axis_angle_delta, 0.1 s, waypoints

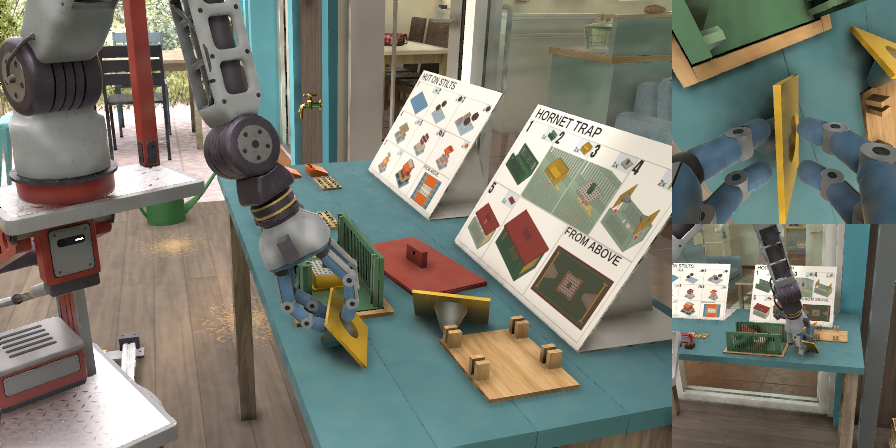R 813 150 57, 32 33 -89, 63 63 46, 19, tips 18 -17 147, 18 18 147, -18 18 147, -18 -18 146. Base. Camera 1406 -369 466, -71 62 -34, 66 75 0

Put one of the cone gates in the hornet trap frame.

position: 0.0 0.0 0.0; gripper: 0.6; thumb: 0.0 0.7 0.0; index: 0.0 -0.8 0.0; middle: 0.0 -0.6 0.0; ring: 0.0 0.6 0.0
base: 0.0 0.0 0.0
